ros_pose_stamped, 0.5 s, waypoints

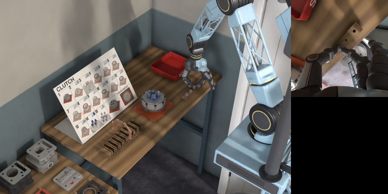R 563 -211 48, -3 -2 -100, -78 -63 4, 11, tips 0 -18 176, 30 95 176, 0 16 178, -30 95 176. Base. Camera -359 1367 1486, 48 -60 -65, -78 -63 1
pose: {position: {x: 0.5633, y: -0.2113, z: 0.0480}, orientation: {x: 0.902, y: -0.432, z: -0.007, w: 0.016}}
gripper: {position: 0.0107}
thumb: {thumb_x: 0.0000, thumb_y: -0.0181, thumb_z: 0.1755}
index: {index_x: 0.0303, index_y: 0.0947, index_z: 0.1760}
middle: {middle_x: 0.0000, middle_y: 0.0159, middle_z: 0.1781}
ring: {ring_x: -0.0303, ring_y: 0.0947, ring_z: 0.1761}
base: {forward: 0.0000, left: 0.0000, turn_left: 0.000}

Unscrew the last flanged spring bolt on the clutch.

pose: {position: {x: 0.5714, y: -0.1859, z: 0.0920}, orientation: {x: 0.876, y: -0.482, z: -0.007, w: 0.014}}
gripper: {position: 0.0161}
thumb: {thumb_x: 0.0000, thumb_y: -0.0207, thumb_z: 0.1755}
index: {index_x: 0.0303, index_y: 0.1147, index_z: 0.1651}
middle: {middle_x: 0.0000, middle_y: 0.0183, middle_z: 0.1784}
ring: {ring_x: -0.0303, ring_y: 0.1168, ring_z: 0.1636}
